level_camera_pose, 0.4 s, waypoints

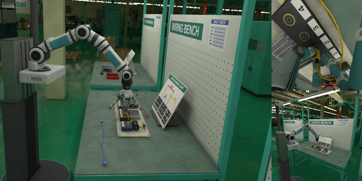R -34 643 1805, -1 100 7, -11 -7 99, 13, tips 0 -14 147, 113 -37 129, 9 12 148, -9 12 148, -109 -35 133. Base. Camera 1531, 2 27 96, 100 -6 0
R491661701499600507489493599013t500500500i500500500m500500500r500500500l500500500 B500500500

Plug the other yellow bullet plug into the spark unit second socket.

R491661701499600507489493599000t500525483i493503506m485480485r515480484l503501503
